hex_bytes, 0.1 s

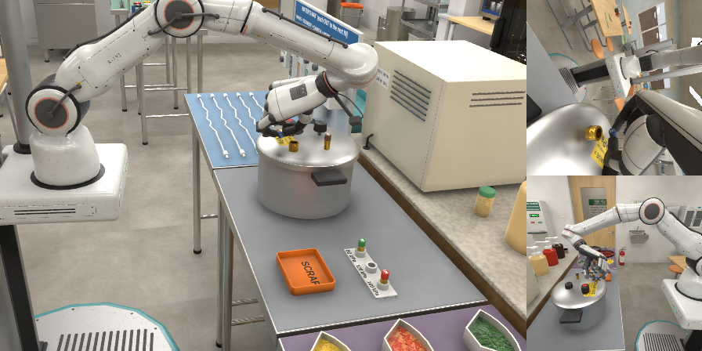R 65 535 1266, -17 81 57, -97 -2 -25, 3, tips 24 48 154, 26 81 157, 9 63 95, -14 59 85, -31 57 77. Base. Camera 735, 2 46 89, 100 -5 0

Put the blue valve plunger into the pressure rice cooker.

8007F27D87F68A87CDFFF800800800800800800800800800800800800800800800800800800
